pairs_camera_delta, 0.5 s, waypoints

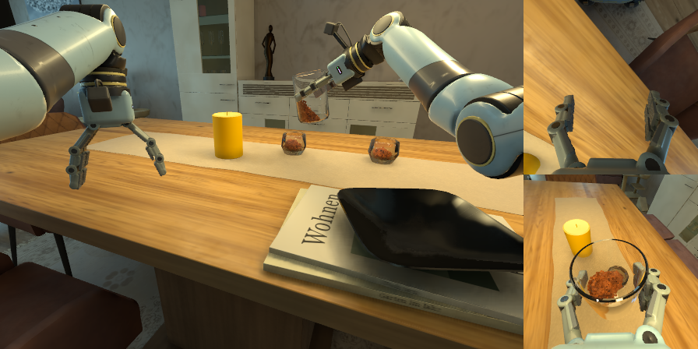R 118 -213 677, -62 27 74, 61 -43 67, 79. L -239 10 439, 4 96 27, -92 14 -36, 104. Camera 232, 0 -93 -37

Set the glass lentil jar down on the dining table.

R: position x=-138 y=-46 z=-5 rotation rx=-2.8 ry=-0.7 rz=+11.2 grip=-32 | L: position x=+0 y=+0 z=+0 rotation rx=+0.0 ry=+0.0 rz=-0.1
